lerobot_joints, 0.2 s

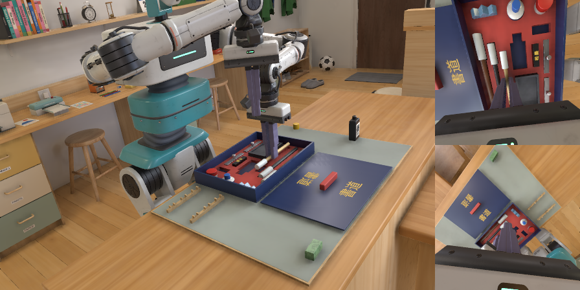R joints 102 24 -83 88 -79 102 122, 470 -88 246, 0 -1 -100, -82 -57 1, 0. L joints 77 24 -89 104 77 -89 -10, 405 57 43, 0 0 -100, -100 0 0, 9. Torso joints 355. Base. Camera 1000 -792 554, -64 66 -41, 75 65 -14
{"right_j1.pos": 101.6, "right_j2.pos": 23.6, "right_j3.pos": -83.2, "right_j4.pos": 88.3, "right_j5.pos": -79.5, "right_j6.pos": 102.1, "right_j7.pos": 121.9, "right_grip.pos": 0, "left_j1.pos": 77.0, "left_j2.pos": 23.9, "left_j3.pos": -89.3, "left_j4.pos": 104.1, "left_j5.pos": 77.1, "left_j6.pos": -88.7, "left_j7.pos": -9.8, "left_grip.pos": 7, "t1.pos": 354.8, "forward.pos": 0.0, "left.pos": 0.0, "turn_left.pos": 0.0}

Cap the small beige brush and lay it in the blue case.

{"right_j1.pos": 101.6, "right_j2.pos": 23.6, "right_j3.pos": -83.2, "right_j4.pos": 88.3, "right_j5.pos": -79.5, "right_j6.pos": 102.1, "right_j7.pos": 121.9, "right_grip.pos": 0, "left_j1.pos": 76.5, "left_j2.pos": 23.9, "left_j3.pos": -89.7, "left_j4.pos": 103.9, "left_j5.pos": 76.5, "left_j6.pos": -88.2, "left_j7.pos": -9.9, "left_grip.pos": 0, "t1.pos": 354.8, "forward.pos": 0.0, "left.pos": -0.1, "turn_left.pos": 0.0}
